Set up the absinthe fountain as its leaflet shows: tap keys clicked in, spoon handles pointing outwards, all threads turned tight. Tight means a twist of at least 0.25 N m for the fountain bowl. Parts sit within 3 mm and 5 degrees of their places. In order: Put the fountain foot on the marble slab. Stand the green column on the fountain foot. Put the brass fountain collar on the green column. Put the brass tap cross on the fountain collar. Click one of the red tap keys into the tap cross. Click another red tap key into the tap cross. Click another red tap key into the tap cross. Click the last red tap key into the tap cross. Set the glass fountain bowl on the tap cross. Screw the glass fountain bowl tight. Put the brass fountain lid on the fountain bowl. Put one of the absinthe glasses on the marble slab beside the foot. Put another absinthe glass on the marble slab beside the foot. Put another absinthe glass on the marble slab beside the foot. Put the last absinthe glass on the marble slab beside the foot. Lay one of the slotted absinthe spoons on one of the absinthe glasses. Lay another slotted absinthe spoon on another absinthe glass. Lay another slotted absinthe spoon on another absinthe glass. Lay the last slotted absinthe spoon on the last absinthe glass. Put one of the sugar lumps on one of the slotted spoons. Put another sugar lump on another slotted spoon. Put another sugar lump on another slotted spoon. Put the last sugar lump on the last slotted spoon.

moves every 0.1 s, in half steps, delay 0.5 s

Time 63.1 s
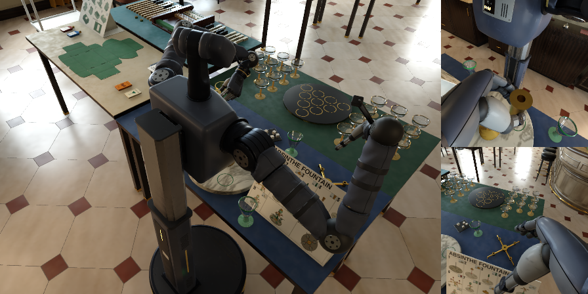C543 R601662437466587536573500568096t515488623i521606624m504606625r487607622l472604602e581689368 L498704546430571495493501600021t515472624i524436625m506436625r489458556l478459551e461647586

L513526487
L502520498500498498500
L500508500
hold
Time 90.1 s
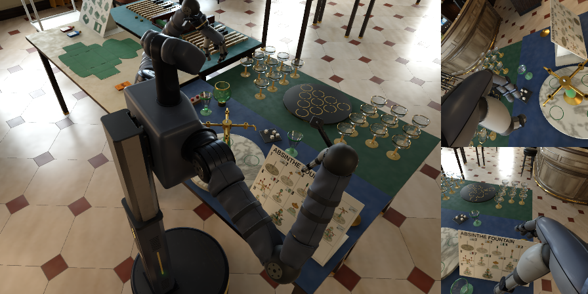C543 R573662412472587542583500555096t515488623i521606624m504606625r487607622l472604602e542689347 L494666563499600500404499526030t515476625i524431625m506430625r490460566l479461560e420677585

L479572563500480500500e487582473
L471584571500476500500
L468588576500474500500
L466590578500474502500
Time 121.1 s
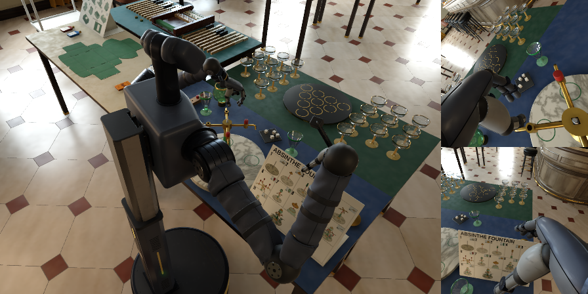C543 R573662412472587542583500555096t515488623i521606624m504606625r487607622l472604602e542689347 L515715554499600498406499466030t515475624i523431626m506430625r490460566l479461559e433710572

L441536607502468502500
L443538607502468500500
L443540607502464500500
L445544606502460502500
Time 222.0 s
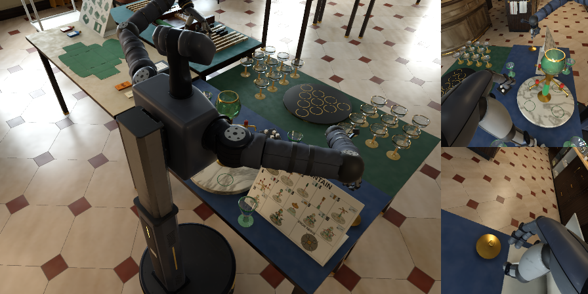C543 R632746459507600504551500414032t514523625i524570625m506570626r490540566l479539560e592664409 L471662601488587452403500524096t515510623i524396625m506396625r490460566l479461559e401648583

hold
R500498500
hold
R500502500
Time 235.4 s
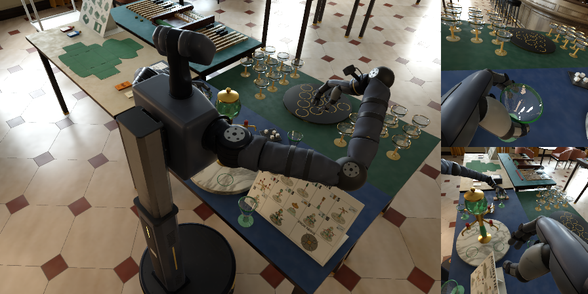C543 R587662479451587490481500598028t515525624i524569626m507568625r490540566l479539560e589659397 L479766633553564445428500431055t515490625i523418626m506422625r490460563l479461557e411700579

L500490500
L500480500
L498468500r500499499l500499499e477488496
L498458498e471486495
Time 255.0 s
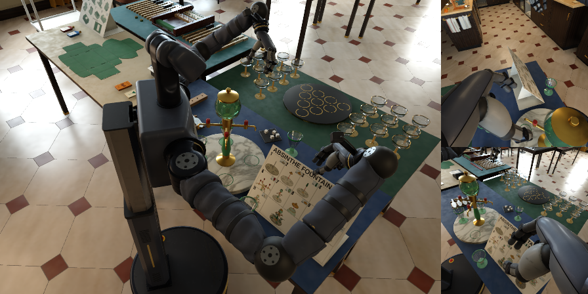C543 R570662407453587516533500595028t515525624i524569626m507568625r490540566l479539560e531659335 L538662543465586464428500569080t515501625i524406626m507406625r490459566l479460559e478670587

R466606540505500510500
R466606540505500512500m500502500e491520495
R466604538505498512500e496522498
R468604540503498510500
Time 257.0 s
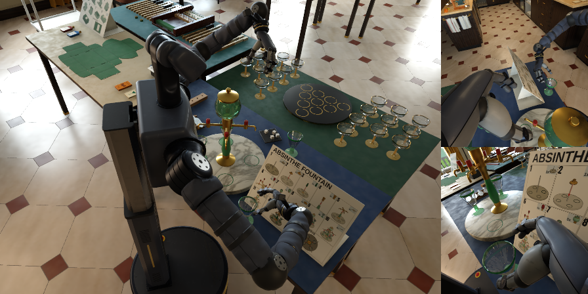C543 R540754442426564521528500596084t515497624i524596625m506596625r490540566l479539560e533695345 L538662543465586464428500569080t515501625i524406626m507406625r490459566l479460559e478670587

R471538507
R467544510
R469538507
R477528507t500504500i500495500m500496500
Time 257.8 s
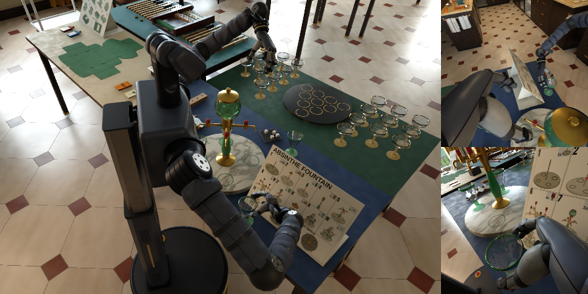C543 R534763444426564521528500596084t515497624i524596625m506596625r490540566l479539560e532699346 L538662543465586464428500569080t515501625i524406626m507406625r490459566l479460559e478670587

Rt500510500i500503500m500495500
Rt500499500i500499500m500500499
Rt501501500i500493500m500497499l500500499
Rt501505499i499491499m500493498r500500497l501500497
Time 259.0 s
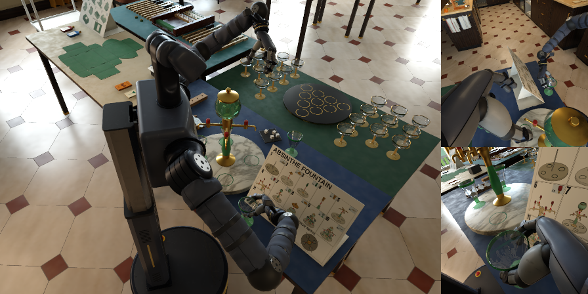C543 R531766444427564521528500596054t515510624i523582625m506579625r490540562l479539556e531701347 L538662543465586464428500569080t515501625i524406626m507406625r490459566l479460559e478670587

R500490500m500495499r500501498l500501498
R500482500
R500468500e505480491
R500458500r499501499l500501499e507474489
R500460500
R498470500
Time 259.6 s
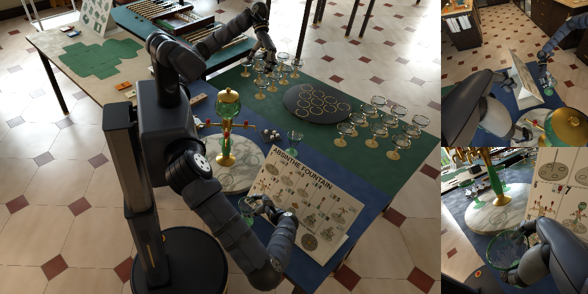C543 R531766444426564521528500596054t514511624i524582625m506579625r490540558l479539553e531701347 L538662543465586464428500569080t515501625i524406626m507406625r490459566l479460559e478670587

R500482500r500502499l500501500
hold
hold
hold
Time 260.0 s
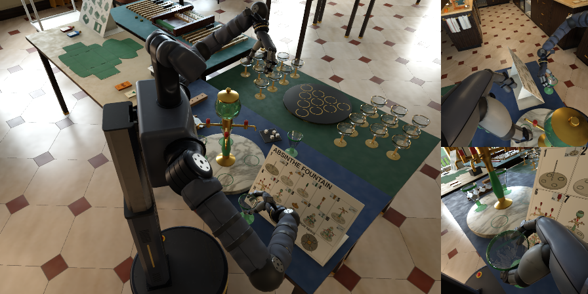C543 R531759444427565521528500596054t514511625i524582625m506579625r490541557l478541551e532696345 L538662543465586464428500569080t515501625i524406626m507406625r490459566l479460559e478670587

R492492523500502500500
R483482550500506500500
R476472579500510502500
R472470596498514502500e539500546
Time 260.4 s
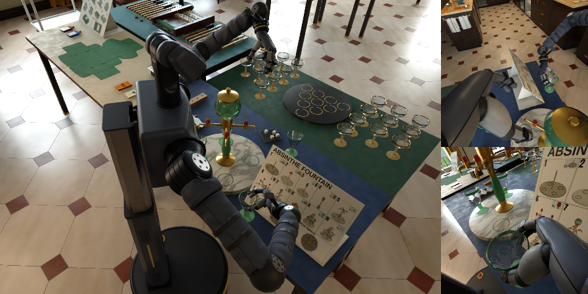C543 R531756444427565521528500596054t514511625i524582625m506579625r490543556l478542551e532695344 L538662543465586464428500569080t515501625i524406626m507406625r490459566l479460559e478670587

R469476604498516500500e549496559
R469486602498518500500e552494569
R472498594500518500500e550494573
R477506583500518500500e547490577
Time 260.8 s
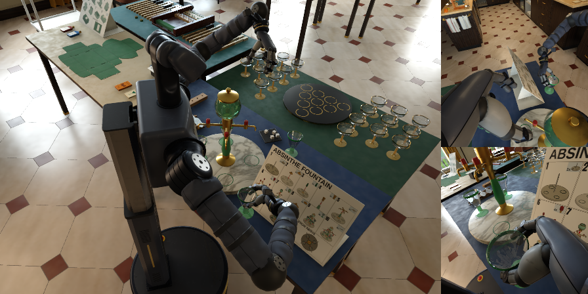C543 R530754449427564523530500596054t514511625i524582625m506579625r490543556l478542551e533696346 L538662543465586464428500569080t515501625i524406626m507406625r490459566l479460559e478670587

R478510575500516500500e534500575
R473512569500512500500
R470516558500510500500
R472516539
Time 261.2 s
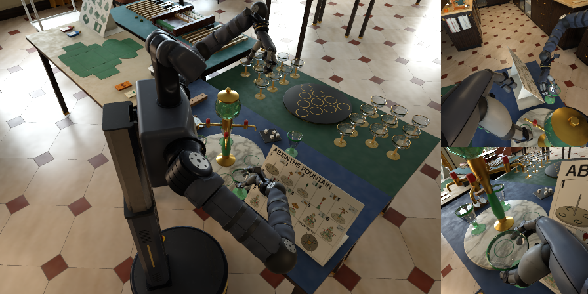C543 R524750471429564530540502592054t514511625i524582625m506579625r490543556l478542551e543696358 L538662543465586464428500569080t515501625i524406626m507406625r490459566l479460559e478670587

R472516523
R470516517
R473514515
R487506507
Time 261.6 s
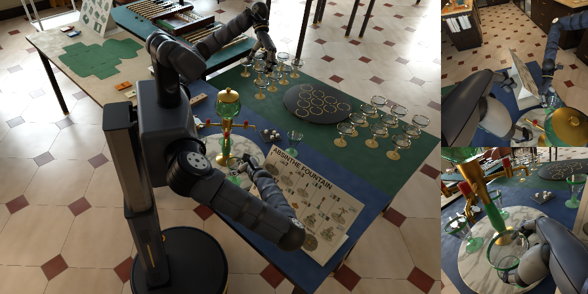C543 R518752488432564537549502587054t514511625i524582625m506579625r490543556l478542551e550698374 L538662543465586464428500569080t515501625i524406626m507406625r490459566l479460559e478670587

R496500502
hold
hold
R500506498
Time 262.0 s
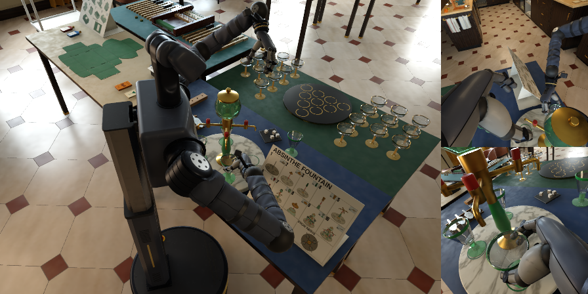C543 R512755495433564539551502586054t514511625i524582625m506579625r490543556l478542551e545709378 L538662543465586464428500569080t515501625i524406626m507406625r490459566l479460559e478670587

R498514496
R496516498
R498512500t502508500i500496500m500497500
R500508500t501503500i500499500m500499500
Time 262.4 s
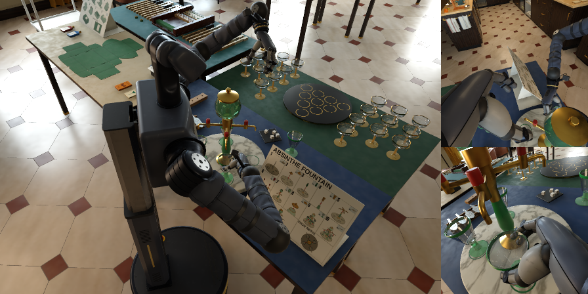C543 R510756497433564539552502586054t514511625i524582625m506579625r490543556l478542551e543712379 L538662543465586464428500569080t515501625i524406626m507406625r490459566l479460559e478670587

R500506498t500499500i500501500m500501500
Rt500498500i500502500m500502500
Rt500497500i500503500m500503500
Rt500495500i500504500m500504500
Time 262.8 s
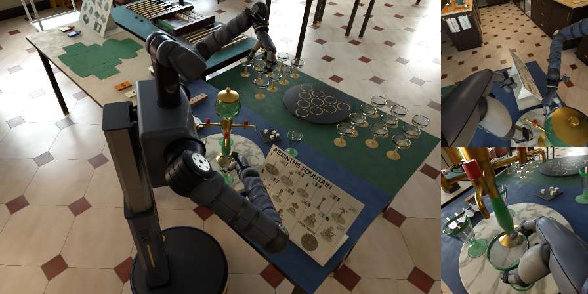C543 R510759496433564539552502586054t514511625i524582625m506579625r490543556l478542551e542713379 L538662543465586464428500569080t515501625i524406626m507406625r490459566l479460559e478670587

Rt500490500i500510500m500513500r500498504l501498503
Rl500499503
R502498500r500498507l500499504
R508494495r500500504l500499502
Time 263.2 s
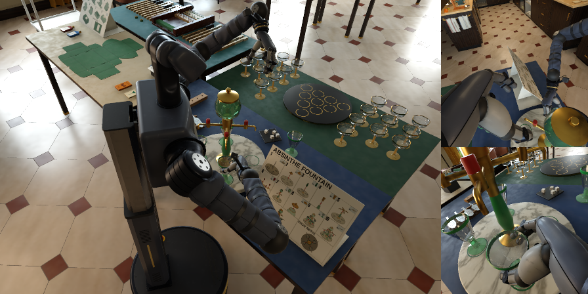C543 R509760496433564539552502586057t514509625i524584625m506581625r490543556l478542551e542713379 L538662543465586464428500569080t515501625i524406626m507406625r490459566l479460559e478670587

R517488490t501500500r500500502l501498504
R527482485r500500502
R532476480r500500502
R540472476r500500502l500500502
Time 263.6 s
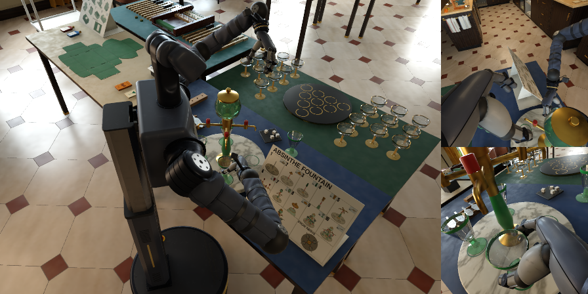C543 R509760496433564539552502586076t514501625i524593626m506592626r490541559l478541553e542713379 L538662543465586464428500569080t515501625i524406626m507406625r490459566l479460559e478670587

R545468473r500500502e537426488
R542472477
R532478482
R517488490
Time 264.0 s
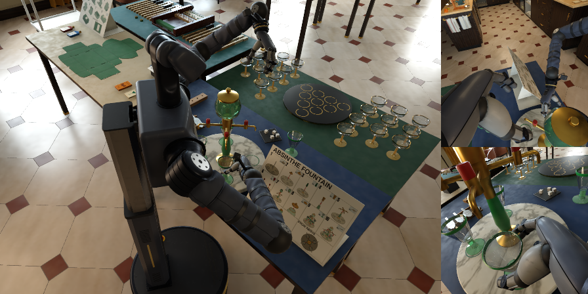C543 R513758494434564539552502586080t515499625i524594625m506594625r490541563l479539558e545709377 L538662543465586464428500569080t515501625i524406626m507406625r490459566l479460559e478670587

hold
hold
hold
hold
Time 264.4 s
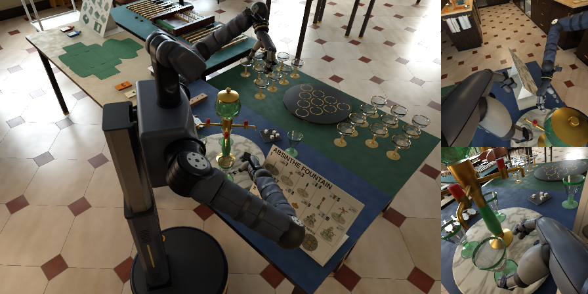C543 R522752489434564539552502586080t515499625i524594625m506594625r490541565l478539559e551695374 L538662543465586464428500569080t515501625i524406626m507406625r490459566l479460559e478670587

hold
R498500500
hold
R498500498
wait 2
R508480483498498498500
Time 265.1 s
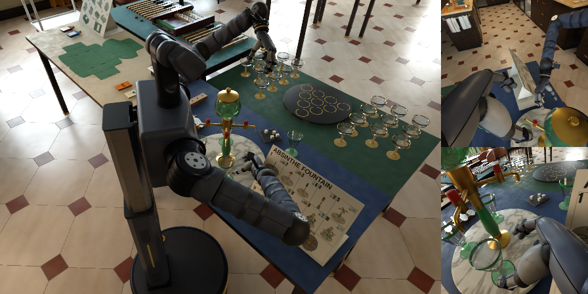C543 R524750488434564539552502586080t515499625i524594625m506594625r490541566l478539559e553692374 L538662543465586464428500569080t515501625i524406626m506406625r490459566l479460559e478670587

R520460464498498496500
R532438446497496494500
R537426434497494492500
R540416427497494492500
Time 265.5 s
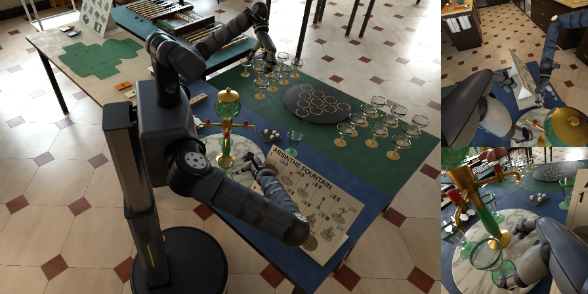C543 R524750488434564539552502586080t515499625i524594625m506594625r490541566l478539559e553692374 L538662543465586464428500569080t515501625i524406626m507406625r490459566l479460559e478670587

R540416425495494492500
R540416427495492492500
R543418429495492492500
R543418429495494492500e462458448
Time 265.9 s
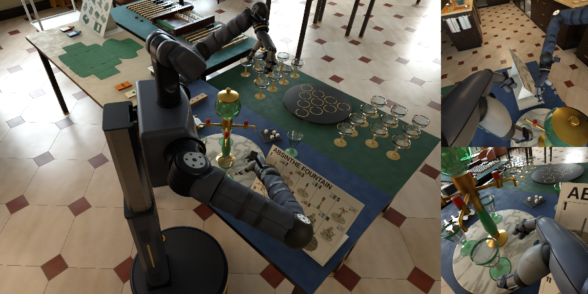C543 R528743481435566537551502586080t515499625i524594625m506594625r490541566l478539559e552684367 L538662543465586464428500569080t515501625i524406626m507406625r490459566l479460559e478670587

R542418427497494492500e461460452
R542418425497492492500e461468458
R542418425495492492500e464468462
R544418427495494492500
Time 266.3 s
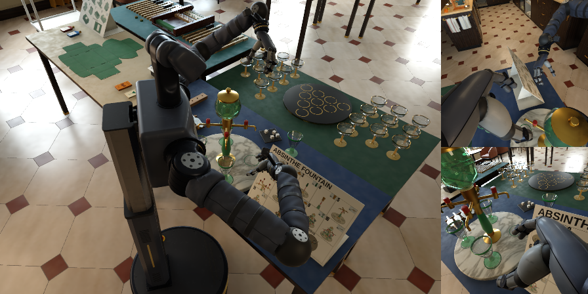C543 R537725465438571532547501588080t515499625i524594625m506594625r490541566l478539559e545675350 L538662543465586464428500569080t515501625i524406626m507406625r490459566l479460559e478670587

R545418429497494492500
R542418427497494492500
R544418427495494492500
R544416427495494490500
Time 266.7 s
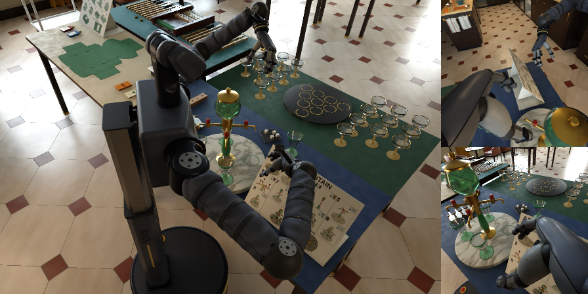C543 R546708449441576527543501590080t515499625i524594625m506594625r490541566l478539559e536667339 L538662543465586464428500569080t515501625i524406626m507406625r490459566l479460559e478670587

R544416427497494490500
R544418427497494492500
R543420429497494492500e507474507
R536434440497494494500
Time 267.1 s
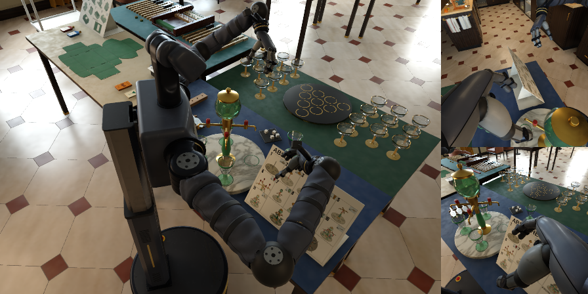C543 R555690433445580523540500592080t515499625i524594625m506594625r490541566l478539559e529662333 L538662543465586464428500569080t515501625i524406626m507406625r490459566l479460559e478670587

R527450455498496496500
R516474476
R505492493498500498500
hold
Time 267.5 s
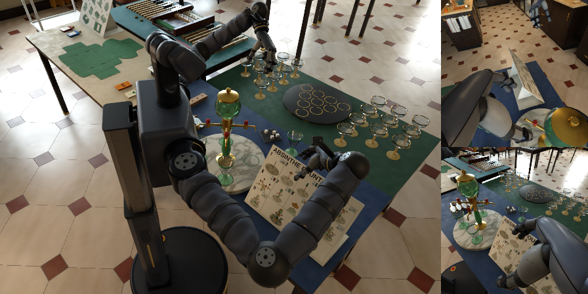C543 R564672417450584520536499593080t515499625i524594625m506594625r490541566l478539559e528658332 L538662543465586464428500569080t515501625i524406626m507406625r490459566l479460559e478670587

hold
R500500500 B499500501
B496500507
B488500520
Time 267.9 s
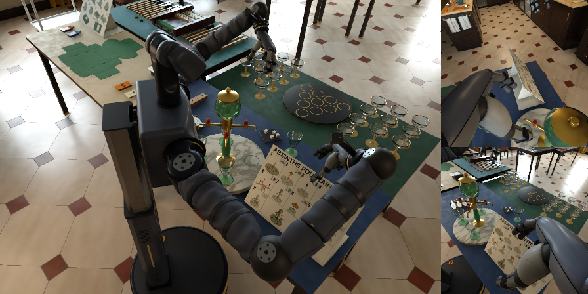C543 R570661407453586517533499594080t515499625i524594625m506594625r490541566l478539559e529654333 L538662543465586464428500569080t515501625i524406626m507406625r490459566l479460559e478670587

B479499534
R490496503 L488498503 B471499547
R488494503 B465498556
R494496503500498500500 B460498565
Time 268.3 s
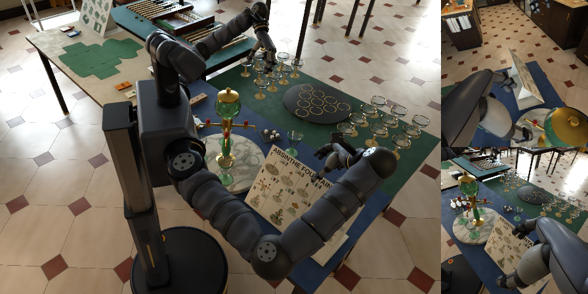C543 R570662407453587517533500594080t515499625i524594625m506594625r490541566l478539559e529654334 L538662543465586464428500569080t515501625i524406626m507406625r490459566l479460559e477670587

L498498498 B457497570
B455497573
B455497572
B458497568
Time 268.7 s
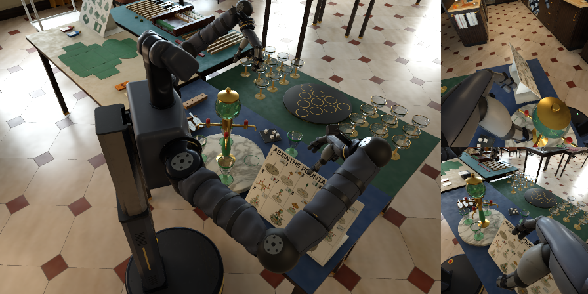C543 R565662418451587511522500598080t515499625i524594625m506594625r490541566l478539559e533654342 L517662550469586460420500561080t515501625i524406626m506406625r490459566l479460559e447670586

B462498562
B467498553
B474499542
R506504499 B482499529
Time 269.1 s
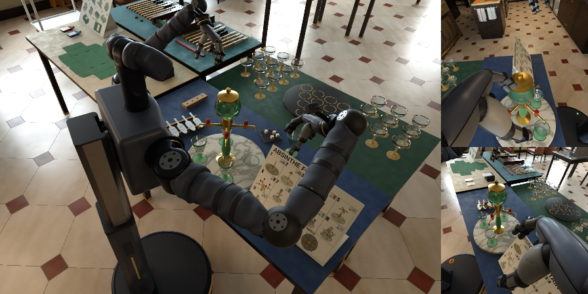C543 R553661436450586501502500600080t515499625i524594625m506594625r490541566l478539559e536654354 L481662556478586455410500545080t515501625i524406626m507406625r490459566l479460559e411670579

R506502499 B491500514
R506502497500502500500 L508502501 B502500505
B515500501
B528500502
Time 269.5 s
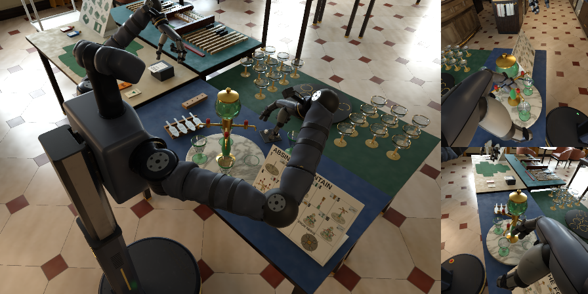C543 R536661451451587491482500598080t515499625i524594625m506594625r490541566l478539559e537654368 L440662554488587451403500525080t515501625i524406626m507406625r490459566l479460559e365670561

B541500503
B551500503
B558500503
B561500502
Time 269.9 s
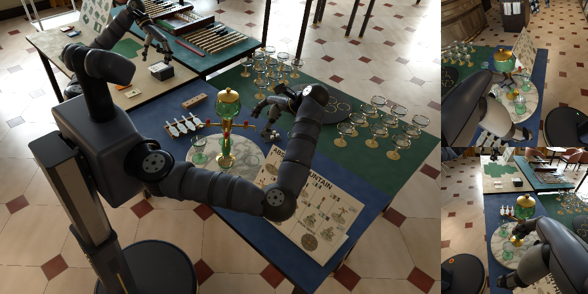C543 R533661453451587490479500598080t515499625i524594625m506594625r490541566l478539559e537654369 L434661552490587451402500522080t515501625i524406626m507406625r490459566l479460559e361670559

B562500501
B558500500
B551500500
B541500500
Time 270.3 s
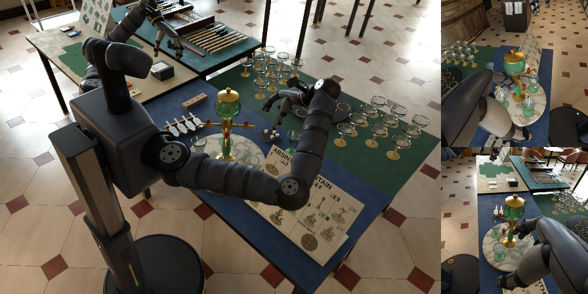C543 R545661464451587490479500598080t515499625i524594625m506594625r490541566l478539559e548654380 L446662564489587451402500522080t515501625i524406626m507406625r490459566l479460559e373670570

B529500500
B515500500
R493496493 B505500496
B500500487
